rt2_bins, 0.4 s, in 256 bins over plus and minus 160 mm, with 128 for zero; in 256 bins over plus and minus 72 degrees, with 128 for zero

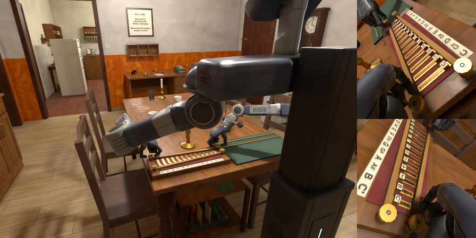R 470 -71 807, 0 -1 -100, 24 97 -1, 20, tips 16 22 106, 17 71 108, 7 43 69, -10 42 59, -22 40 54. L 493 307 808, 0 0 -100, 11 99 0, 21, tips 17 -21 107, 17 -70 108, 7 -43 69, -10 -41 59, -22 -40 54. Base. Camera -413 464 1375, 88 -30 -36, -33 -94 -1

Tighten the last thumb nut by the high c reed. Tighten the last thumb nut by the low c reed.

0 127 130 128 129 128 200 205 128 128 128 128 128 128 127 128 131 128 127 131 128 128 130 128 130 128 128 128 201 204 128 128 128 128 128 128 127 128 129 128 128 131 127 128 129 128 128 128
